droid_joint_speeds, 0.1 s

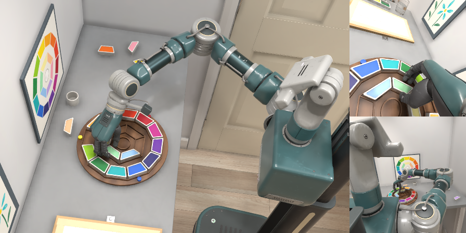R joints 98 34 -99 89 111 -50 -12, 567 21 44, -11 5 -99, 44 90 0, 27, tips 15 25 124, 24 67 126, 7 67 125, -10 43 56, -22 42 51. Torso joints 574. Base. Camera 359 693 1181, 2 -60 -80, -98 -19 11

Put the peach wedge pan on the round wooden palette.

[0.29, -0.02, -0.21, -0.08, 0.11, 0.07, 0.19, 0.64, 0.000, 0.000, 0.000, 0.000, 0.000, 0.000, 0.000, 0.000, 0.000, 0.000, -0.004, 0.020, 0.005, -0.007, 0.019, -0.005, 0.000, 0.000, 0.00]
